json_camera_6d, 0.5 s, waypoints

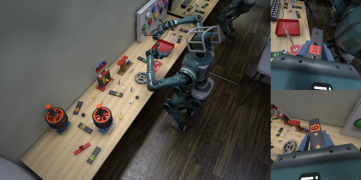R 174 -580 1900, -84 29 46, 5 -81 59, 44. L 265 -337 1754, 67 -11 74, 63 61 -48, 44. Base. Camera 1521, -1 -59 -81
{"right": {"position": [0.174, -0.580, 1.900], "rotation": [-0.545, -0.514, -0.663, 0.048, -0.808, 0.588], "gripper": 0.044}, "left": {"position": [0.265, -0.337, 1.754], "rotation": [0.401, -0.781, -0.478, 0.627, 0.615, -0.478], "gripper": 0.044}, "base": [0.000, 0.000, 0.000]}

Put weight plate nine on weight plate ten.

{"right": {"position": [0.174, -0.581, 1.898], "rotation": [-0.540, -0.515, -0.666, 0.048, -0.808, 0.587], "gripper": 0.034}, "left": {"position": [0.239, -0.373, 1.766], "rotation": [0.266, -0.869, -0.417, 0.839, 0.421, -0.344], "gripper": 0.034}, "base": [0.000, 0.000, 0.000]}
